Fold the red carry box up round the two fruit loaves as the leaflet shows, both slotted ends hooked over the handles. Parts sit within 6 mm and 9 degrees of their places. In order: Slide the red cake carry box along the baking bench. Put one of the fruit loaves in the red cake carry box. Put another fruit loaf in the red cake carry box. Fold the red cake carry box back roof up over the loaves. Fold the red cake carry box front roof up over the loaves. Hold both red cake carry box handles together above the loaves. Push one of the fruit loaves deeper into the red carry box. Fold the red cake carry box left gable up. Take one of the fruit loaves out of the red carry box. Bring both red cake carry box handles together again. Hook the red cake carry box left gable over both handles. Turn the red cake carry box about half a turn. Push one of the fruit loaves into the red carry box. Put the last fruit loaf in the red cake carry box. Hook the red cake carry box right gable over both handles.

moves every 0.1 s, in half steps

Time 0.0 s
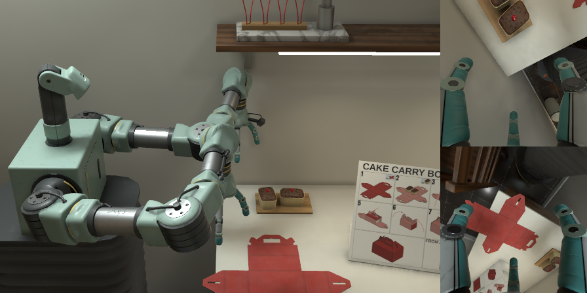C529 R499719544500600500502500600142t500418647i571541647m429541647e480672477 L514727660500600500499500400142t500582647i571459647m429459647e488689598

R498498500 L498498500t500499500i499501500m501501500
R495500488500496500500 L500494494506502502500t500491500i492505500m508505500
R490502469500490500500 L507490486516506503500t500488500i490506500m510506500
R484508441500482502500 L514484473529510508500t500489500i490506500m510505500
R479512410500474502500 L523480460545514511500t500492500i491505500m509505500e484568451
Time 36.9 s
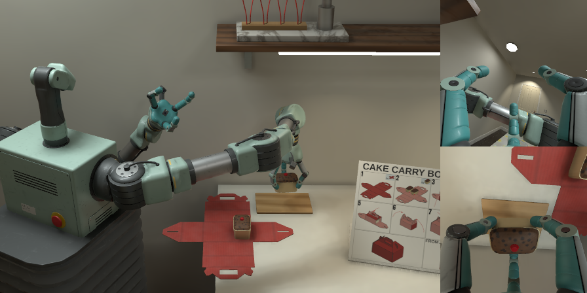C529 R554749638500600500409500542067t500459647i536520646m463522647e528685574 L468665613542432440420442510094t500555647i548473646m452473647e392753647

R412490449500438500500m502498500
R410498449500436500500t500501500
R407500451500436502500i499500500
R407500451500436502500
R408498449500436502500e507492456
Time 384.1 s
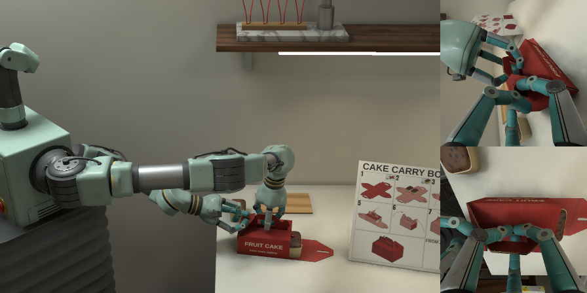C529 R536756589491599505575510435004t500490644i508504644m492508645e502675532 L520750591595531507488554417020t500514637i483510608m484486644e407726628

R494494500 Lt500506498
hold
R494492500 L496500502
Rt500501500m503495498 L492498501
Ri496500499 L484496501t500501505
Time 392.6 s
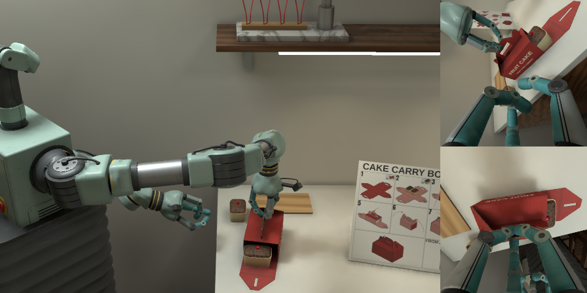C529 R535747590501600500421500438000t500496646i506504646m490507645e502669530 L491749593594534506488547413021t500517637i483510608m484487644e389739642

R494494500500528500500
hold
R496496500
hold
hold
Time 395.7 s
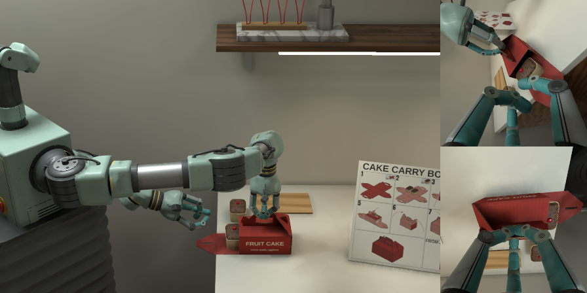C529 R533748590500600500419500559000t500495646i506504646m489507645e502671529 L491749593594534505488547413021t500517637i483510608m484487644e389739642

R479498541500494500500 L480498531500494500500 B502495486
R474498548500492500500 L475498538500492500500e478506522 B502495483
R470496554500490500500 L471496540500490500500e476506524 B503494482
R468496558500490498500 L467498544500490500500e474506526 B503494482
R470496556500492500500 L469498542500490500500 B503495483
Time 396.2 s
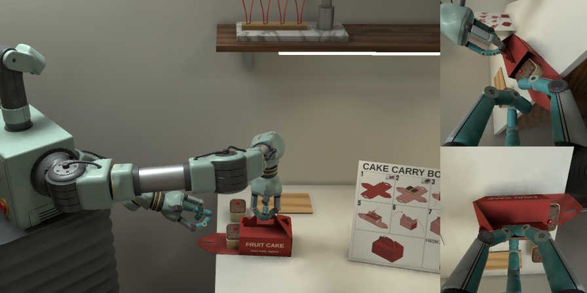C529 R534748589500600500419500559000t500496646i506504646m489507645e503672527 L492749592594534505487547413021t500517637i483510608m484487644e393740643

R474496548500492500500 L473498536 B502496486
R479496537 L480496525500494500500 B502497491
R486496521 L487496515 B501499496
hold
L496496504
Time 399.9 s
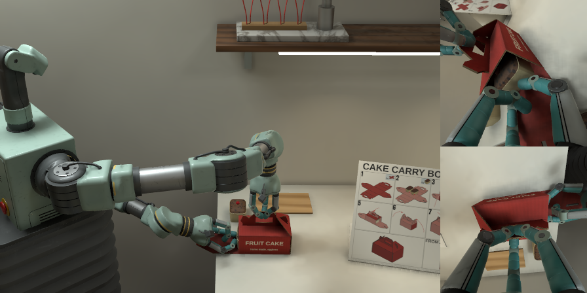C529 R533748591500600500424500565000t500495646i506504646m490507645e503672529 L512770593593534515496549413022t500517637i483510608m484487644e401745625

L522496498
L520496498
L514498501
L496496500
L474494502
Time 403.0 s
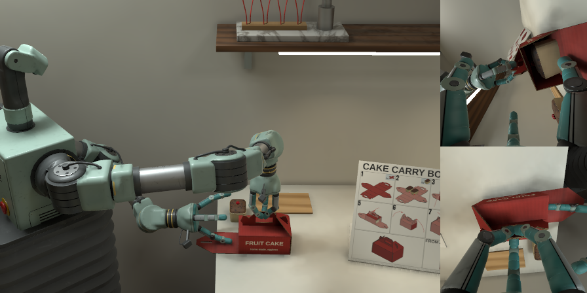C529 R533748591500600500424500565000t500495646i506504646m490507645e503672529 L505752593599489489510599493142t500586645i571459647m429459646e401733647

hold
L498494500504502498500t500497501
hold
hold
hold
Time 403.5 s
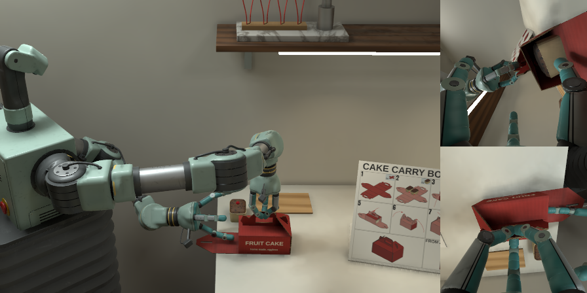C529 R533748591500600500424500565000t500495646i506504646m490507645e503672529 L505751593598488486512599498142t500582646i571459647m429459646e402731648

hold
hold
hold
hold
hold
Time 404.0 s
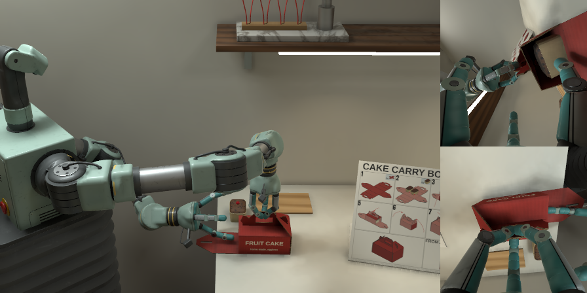C529 R533748591500600500424500565000t500495646i506504646m490507645e503672529 L505751593598488486512599498142t500582646i571459647m429459646e402731648

hold
Rt500507496i492495495m507495496
Rt500499500i499500500m501500500
Rt500498500i501501500m499501500
Rt500498500i502502500m498501500
Rt500497500i503502500m497502500
Rt500490500i507505500m492504500
Rt500486500i512507500m488506501
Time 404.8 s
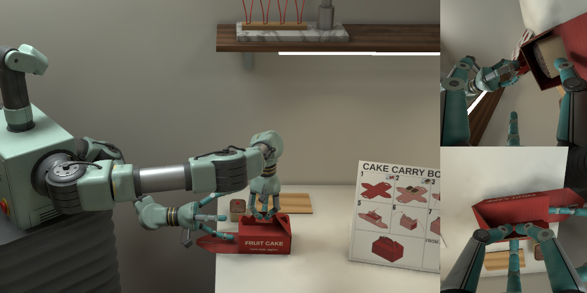C529 R533748591500600500424500565015t500487647i512507646m484510646e503672529 L505751593598488486512599498142t500582646i571459647m429459646e402731648

Ri509505500m492504501
Rm497501500
Rm502498500
Rm503498500
hold
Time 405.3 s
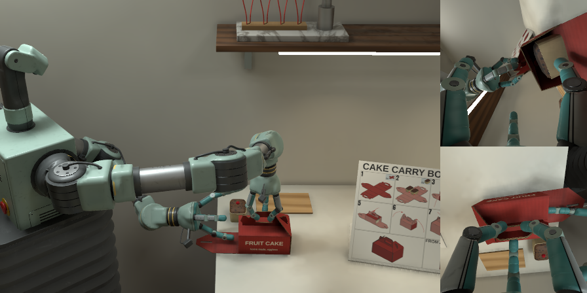C529 R533748591500600500424500565029t500478647i519511647m480512646e503672529 L505751593598488486512599498142t500582646i571459647m429459646e402731648

hold
hold
hold
hold
L500498500
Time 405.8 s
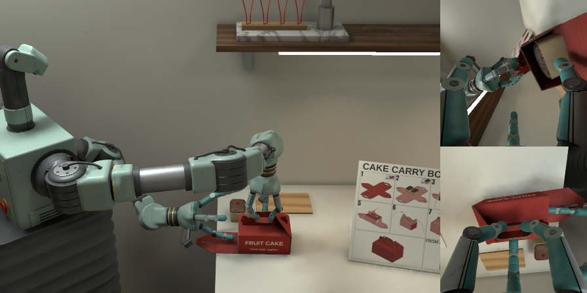C529 R533748591500600500424500565028t500478647i519511647m481511646e503672529 L505751593598488486512599498142t500582646i571459647m429459646e402731648

L502498500
L504498500
L506498498
L508496499
L506496498
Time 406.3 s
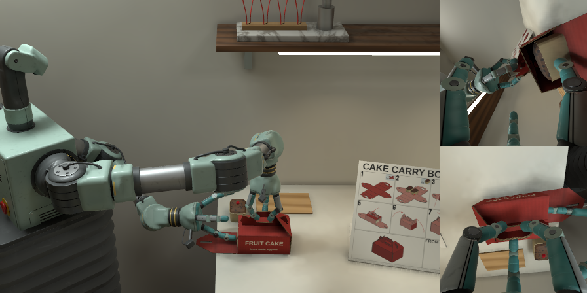C529 R533748591500600500424500565028t500478647i519511647m481511646e503672529 L507751593598488486512599498142t500582646i571459647m429459646e403731647

hold
hold
hold
hold
hold
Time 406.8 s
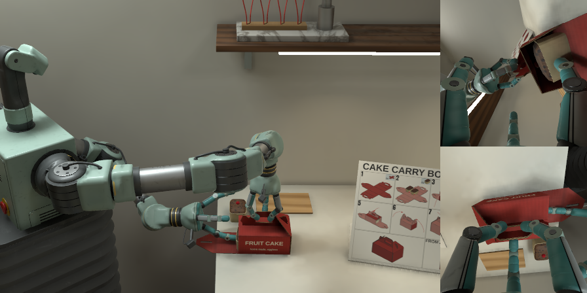C529 R533748591500600500424500565028t500478647i519511647m481511646e503672529 L507751593598488486512599498142t500582646i571459647m429459646e403731647

hold
hold
hold
hold
hold
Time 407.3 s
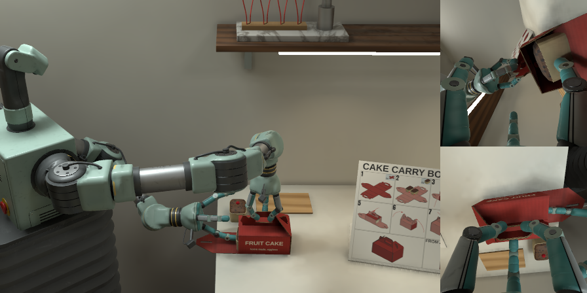C529 R533748591500600500424500565028t500478647i519511647m481511646e503672529 L507751593598488486512599498142t500582646i571459647m429459646e403731647

hold
hold
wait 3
L496498500
L494498498
L496498498
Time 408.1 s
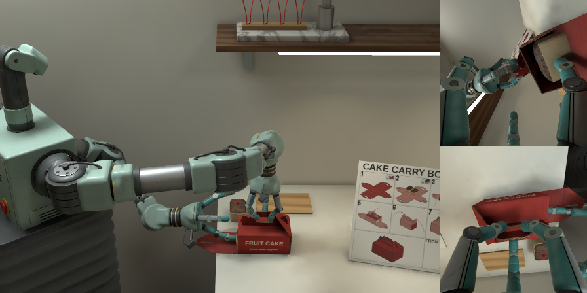C529 R533748591500600500424500565028t500478647i519511647m481511646e503672529 L507751593598488486512599498142t500582646i571459647m429459646e403731647

L502496498
L510496499
L516496499
L520496500
L522496500
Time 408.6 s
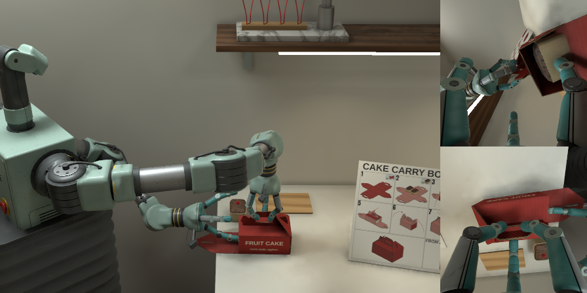C529 R533748591500600500424500565028t500478647i519511647m481511646e503672529 L510751592598488486512599498142t500582646i571459647m429459646e404731645

L522496498
L522496500
L518496499
L514496499
Lt500500501
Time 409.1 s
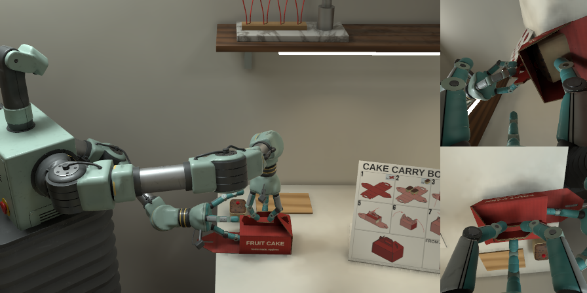C529 R533748591500600500424500565028t500478647i519511647m481511646e503672529 L514751592598488486512599498142t500582646i571459647m429459646e407730642

hold
hold
hold
hold
Lt500500499
hold
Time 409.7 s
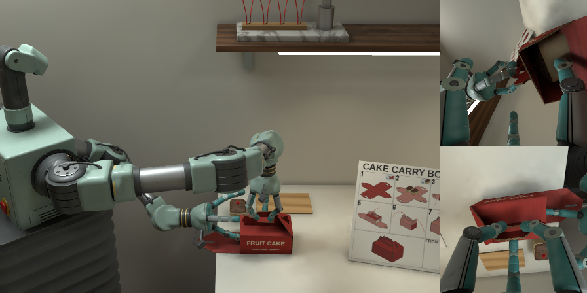C529 R533748591500600500424500565028t500478647i519511647m481511646e503672529 L515751592598488486512599498142t500582647i571459647m429459646e407730642

hold
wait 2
L500496500
L506496500
L512496499
L518496499
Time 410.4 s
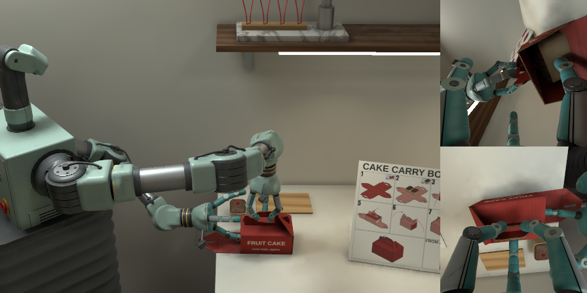C529 R533748591500600500424500565028t500478647i519511647m481511646e503672529 L516751592598488486512599498142t500582646i571459647m429459646e408729641

L522496500e521486482
L522496500
L522496500
L522496500
L518496501
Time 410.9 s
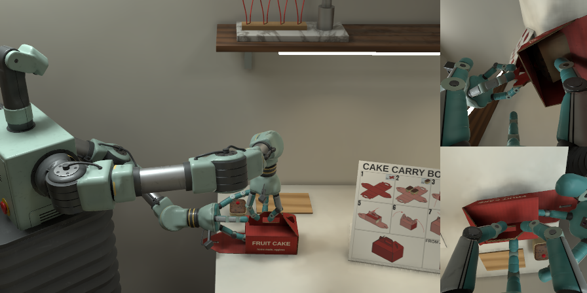C529 R533748591500600500424500565028t500478647i519511647m481511646e503672529 L521751592598488486512599498142t500582646i571459647m429459646e411728638

L514496499
hold
Lt500499501
hold
hold
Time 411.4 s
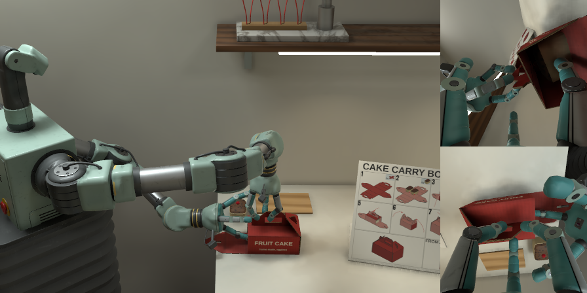C529 R533748591500600500424500565028t500478647i519511647m481511646e503672529 L523751592598488486512599498142t500582647i571459647m429459646e413727636

hold
hold
R504496500500496500500
R512496499500492500500
R524496498500486500500
R532496496500480500500
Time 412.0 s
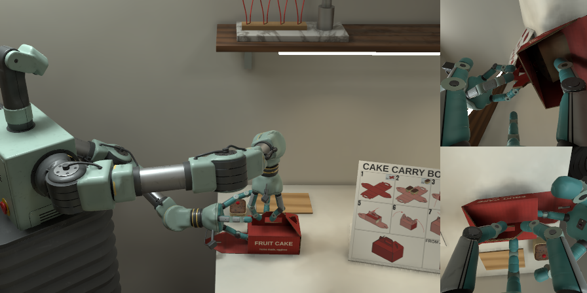C529 R535748591500600500421500562028t500478647i519511647m481511646e502672530 L523751592598488486512599498142t500582647i571459647m429459646e413727636

R530496498500480500500
R524494498500484500500
R514496497
R506496498
Lt500499500
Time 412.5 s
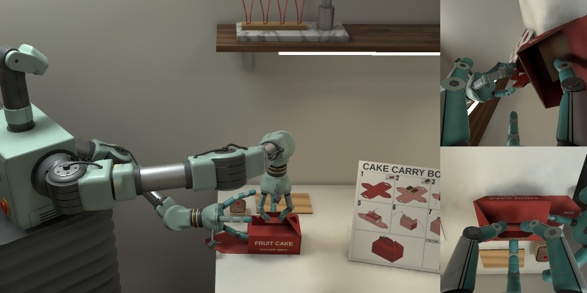C529 R541748590500600500416500554028t500478647i519511647m481511646e502673533 L523751592598488486512599498142t500582647i571459647m429459646e413727636

hold
R496496500
hold
Rt500506500i496498500m504498500
hold
Rt500506500i496498500m504497500
Rt500506500i496497500m504497500
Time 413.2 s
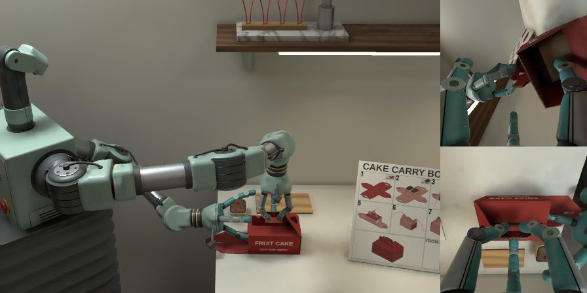C529 R541748590500600500416500554019t500484647i516509647m484509647e502673533 L523751592598488486512599498142t500582647i571459647m429459646e413727636

Rt500506500i496497500m504497500
Rt500505500i496497500m504498500 Lt500500499
Ri495498500m505498500
Rt500501499i499500499m501499499 Lt500501500
Rt500504498i496498497m505497497 Lt500500501
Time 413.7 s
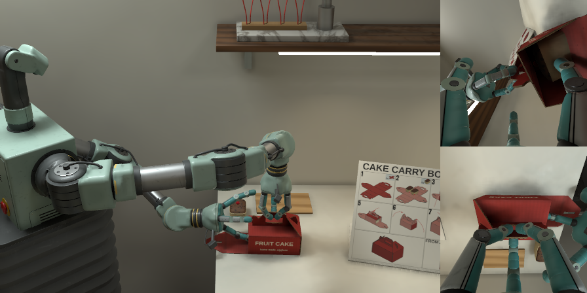C529 R541748590500600500416500554008t500490647i510506647m488507647e502673533 L523751592598488486512599498142t500582646i571459647m429459646e413727636

Rt500507496i493496495m508495495
Rt500504498i496498498m505497497
R496496502
Rt500504498i498499499m506497497
Rt500505498i496498498m507496496
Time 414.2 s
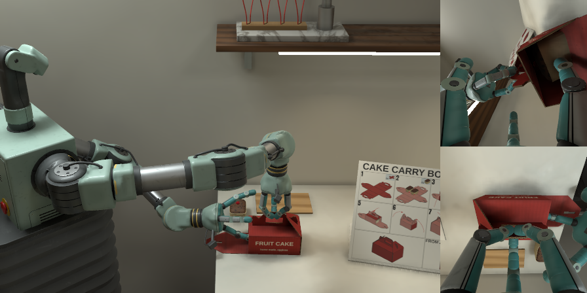C529 R541748590500600500416500554003t500492646i508504644m489506646e502673533 L523751592598488486512599498142t500582647i571459647m429459646e413727636

R496496502m508496496
hold
Ri496498498
hold
hold
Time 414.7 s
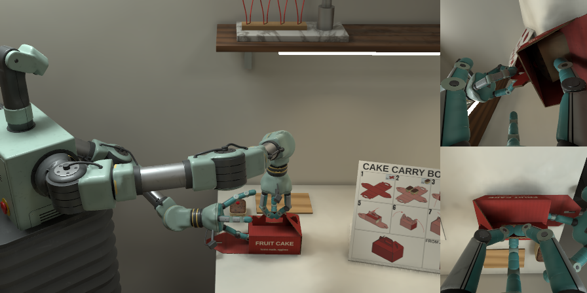C529 R541748591500600500416500554003t500493646i507504644m489506646e502673533 L523751592598488486512599498142t500582647i571459647m429459646e413727636

hold
hold
Lt500500499
hold
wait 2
R492496499 Lt500500501
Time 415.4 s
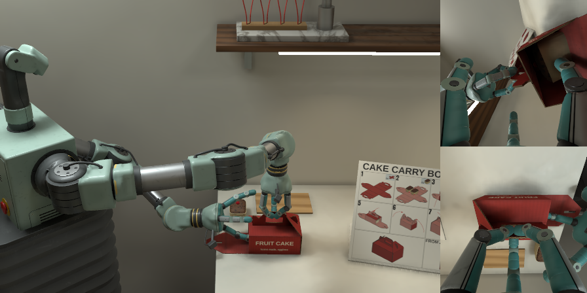C529 R541748591500600500416500554003t500493646i507504644m489506646e502673533 L523751592598488486512599498142t500582646i571459647m429459646e413727636

R488496501
R482496501
R478496500
R474498500t500506497i495498498m509496496
R474498500t500507496i494497497m510495495
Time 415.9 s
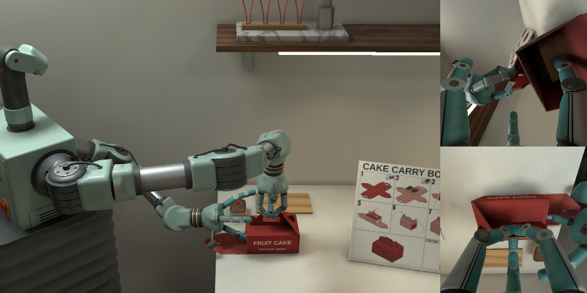C529 R538748591500600500416500554002t500493646i507503644m489505646e502672532 L523751592598488486512599498142t500582647i571459647m429459646e413727636

R474498500t500508496i493496496m511494494
R474498500m511495494
R478498500i492497496
R480498500m512495494
Rt500507496i494498497m510496495
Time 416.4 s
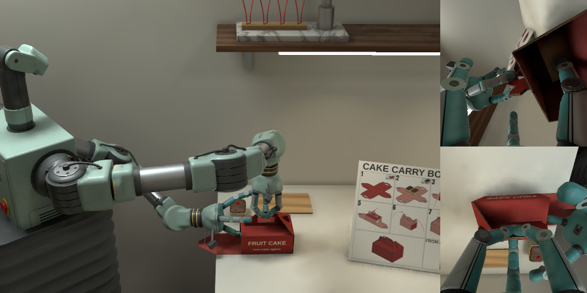C529 R534748591500600500416500554001t500493646i507503644m490505646e502672530 L523751592598488486512599498142t500582647i571459647m429459646e413727636

Rt500505497i496499498m508497496
hold
Rt500506497i495498497m509496495
Rt500507496i493497496m510495494 Lt500500499
Rt500508496i492496496m512495494
Rt500505497i496499498m508497496 L494494500
L490494499
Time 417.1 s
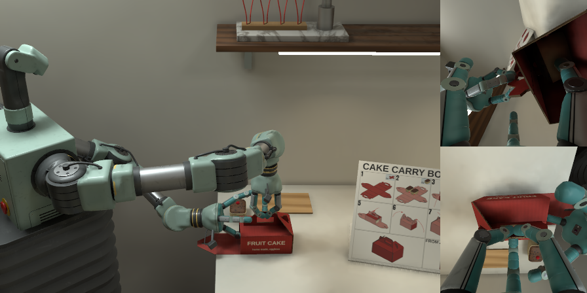C529 R534748591500600500416500554002t500493645i507503644m490506646e502672529 L523751592598488486512599498142t500582646i571459647m429459646e413727636

L490496497
L492496493t500500501
L496496494
L502496494
L506496498
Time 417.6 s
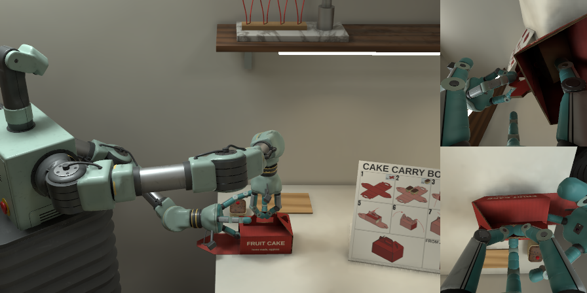C529 R534748591500600500416500554002t500493645i507503644m490506646e502672529 L523751591598488486512599498142t500582647i571459647m429459646e412728636

L512496499t500499500
L516496501
L518494499
L518494499
L518494501
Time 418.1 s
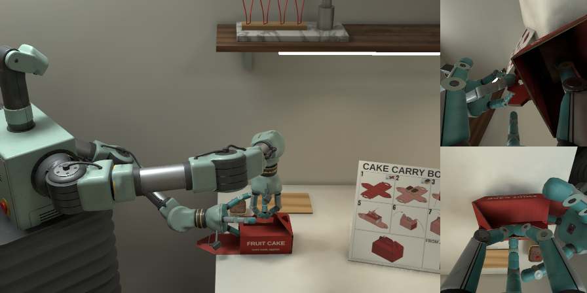C529 R534748591500600500416500554002t500493645i507503644m490506646e502672529 L527751591598488486512599498142t500582646i571459647m429459646e414727633

L518496501
L516496501
L514496501
L512496501
L508494499
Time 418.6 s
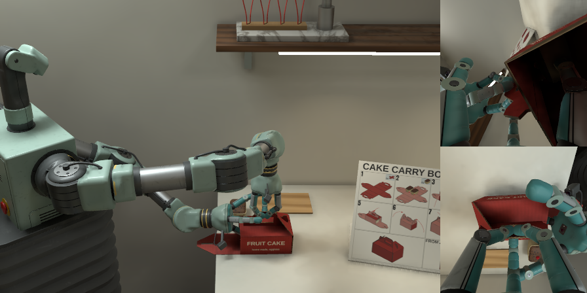C529 R534748591500600500416500554002t500493645i507503644m490506646e502672529 L531751591598488486512599498142t500582646i571459647m429459646e417726629

hold
hold
hold
Lt500499501
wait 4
L494494500
Lt500499500
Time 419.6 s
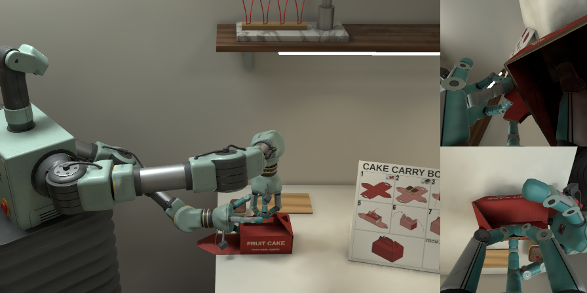C529 R534748591500600500416500554002t500493645i507503644m490506646e502672530 L531751591598488486512599498142t500582647i571459647m429459646e417725628

hold
Rt500505498i496497498
hold
hold
Ri495499498
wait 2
L488494501
L478494502t500501500
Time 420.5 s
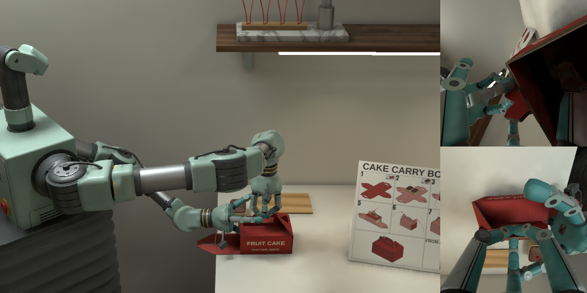C529 R534748591500600500416500554002t500493646i507503644m490506646e502672529 L531751591598488486512599498142t500581647i571459647m429459646e417725628

L464494503
L452494504
L441494508e472506550
L431494513500502500500
L424494518
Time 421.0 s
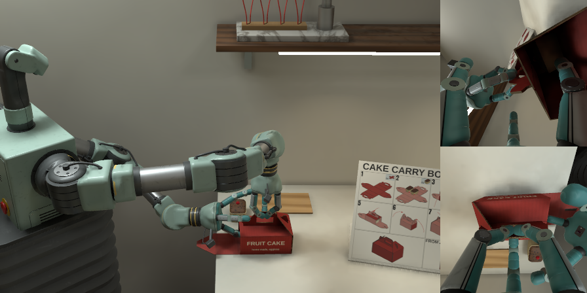C529 R534748591500600500416500554002t500493646i507503644m490506646e502672529 L521750593598488485512599498142t500583647i571459647m429459646e412727638

L422492520500504498500
L433494517
L445494514
L465496507
Ri496497498
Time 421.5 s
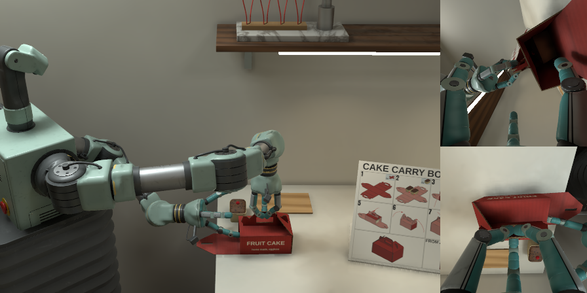C529 R534748591500600500416500554002t500493646i507504644m490506646e502672529 L509750596598488484512599498142t500583647i571459647m429459646e404729648

hold
L496496500
hold
hold
hold
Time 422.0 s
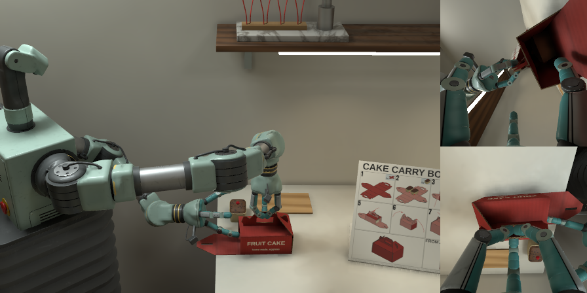C529 R534748591500600500416500554002t500493646i507503644m490506646e502672529 L509750596598488484512599498142t500583647i571459647m429459646e403729649

hold
hold
hold
hold
hold
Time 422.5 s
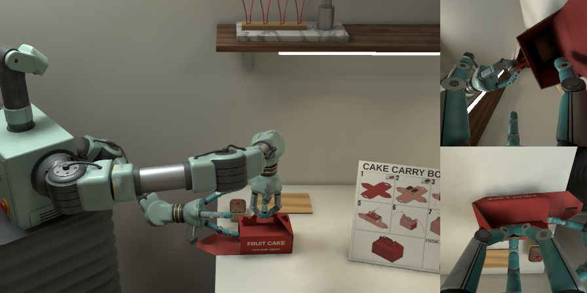C529 R534748591500600500416500554002t500493646i507503644m490506646e502672529 L509750596598488484512599498142t500583647i571459647m429459646e403729649

hold
hold
hold
hold
hold
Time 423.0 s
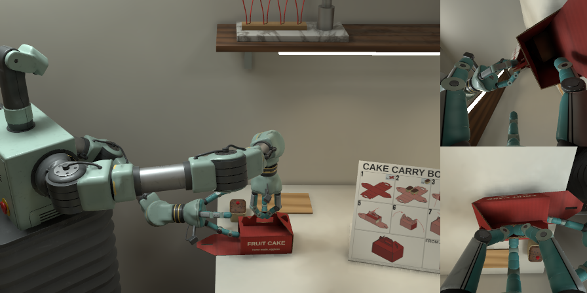C529 R534748591500600500416500554002t500493646i507503644m490506646e502672529 L509750596598488484512599498142t500583647i571459647m429459646e403729649

hold
hold
hold
hold
hold
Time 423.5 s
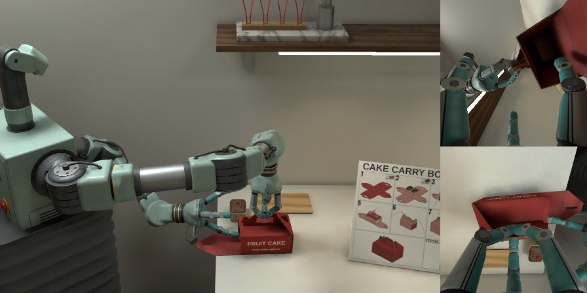C529 R534748591500600500416500554002t500493646i507503644m490506646e502672529 L509750596598488484512599498142t500583647i571459647m429459646e403729649

hold
hold
hold
hold
hold
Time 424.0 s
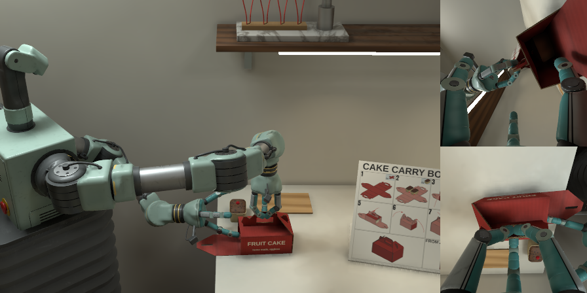C529 R534748591500600500416500554002t500493646i507503644m490506646e502672529 L509750596598488484512599498142t500583647i571459647m429459646e403729649

hold
hold
hold
hold
hold
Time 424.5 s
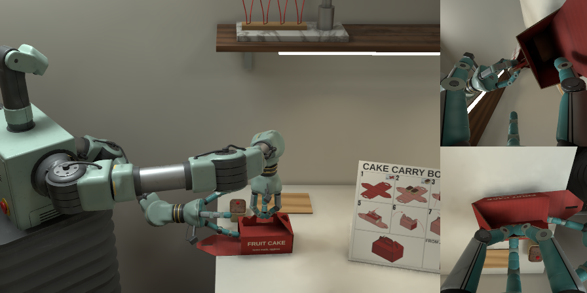C529 R534748591500600500416500554002t500493646i507503644m490506646e502672529 L509750596598488484512599498142t500583647i571459647m429459646e403729649

hold
hold
hold
hold
hold
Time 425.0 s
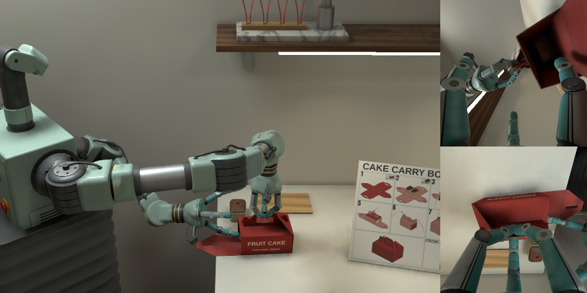C529 R534748591500600500416500554002t500493646i507503644m490506646e502672529 L509750596598488484512599498142t500583647i571459647m429459646e403729649

hold
hold
L498498500
hold
Ri495499497
hold
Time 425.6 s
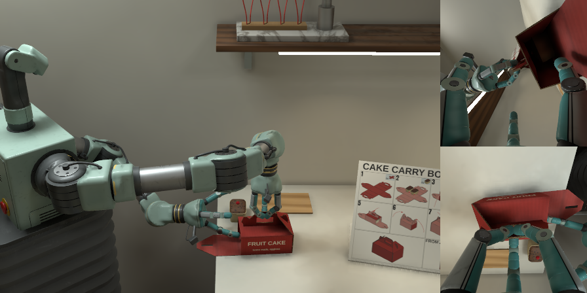C529 R534748591500600500416500554002t500493646i507503644m490506646e502672529 L509750596598488484512599498142t500583647i571459647m429459646e403729648

hold
hold
hold
hold
hold
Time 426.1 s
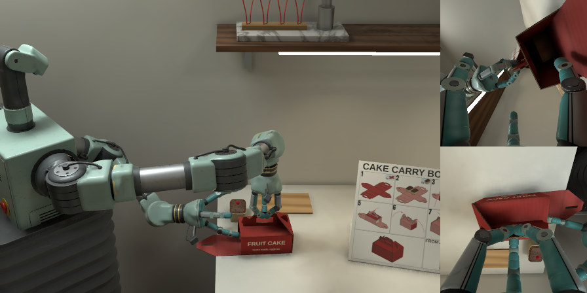C529 R534748591500600500416500554002t500493646i507503644m490506646e502672529 L509750596598488484512599498142t500583647i571459647m429459646e403729648

hold
hold
hold
hold
hold
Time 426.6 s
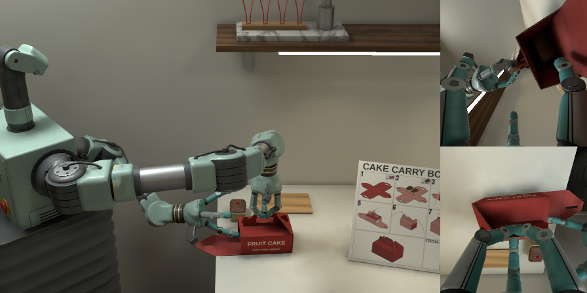C529 R534748591500600500416500554002t500493646i507503644m490506646e502672529 L509750596598488484512599498142t500583647i571459647m429459646e403729648

hold
hold
hold
hold
hold
